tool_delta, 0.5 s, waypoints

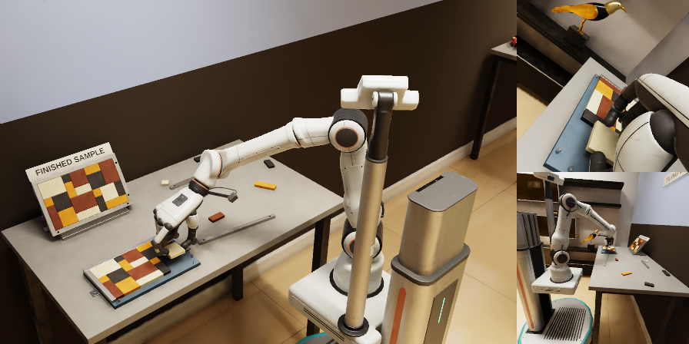R -235 1090 1335, -14 98 -12, -74 -18 -65, 27, tips 23 33 155, 24 99 156, 9 64 89, -14 62 79, -31 59 72. Base. Camera 1982, 1 52 86, 100 -2 0

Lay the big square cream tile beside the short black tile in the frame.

R501505519500500500484t501511496i501491497m500499500r500500500l501500500 B500500500
